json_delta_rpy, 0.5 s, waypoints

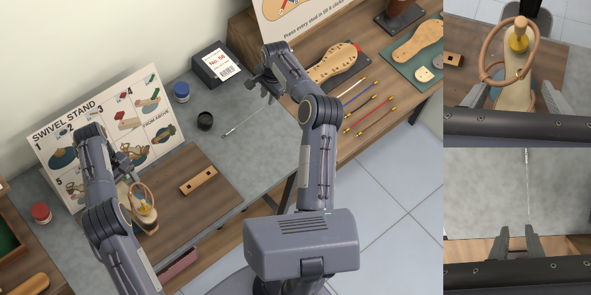R 560 -516 923, 0 0 -100, 100 4 0, 24. L 532 27 958, -49 -8 -87, -16 99 0, 78. Base. Camera -161 325 2590, 35 -32 -88, -62 -78 4

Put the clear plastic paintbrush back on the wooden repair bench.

{"right": {"position": {"x": 0.1, "y": -0.1, "z": -0.1}}, "left": {"position": {"x": 19.4, "y": 38.4, "z": 77.4}, "rotation": {"roll": 0.0, "pitch": 0.1, "yaw": 0.0}}, "base": {"forward": 0.1, "left": 0.0, "turn_left": 0.0}}
